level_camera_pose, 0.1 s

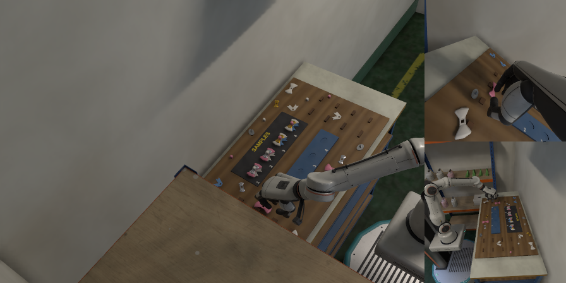R 52 1428 778, -5 100 4, -83 -6 55, 5, tips 24 47 155, 25 87 157, 9 61 105, -14 58 93, -30 56 84. Base. Camera 2332, -9 79 61, 99 12 0
R513857444495600504417494555005t500500500i500500500m500500500r500500500l500500500 B500500500

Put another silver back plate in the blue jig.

R508859436494600503414494551005i500499500r500499501l501500500
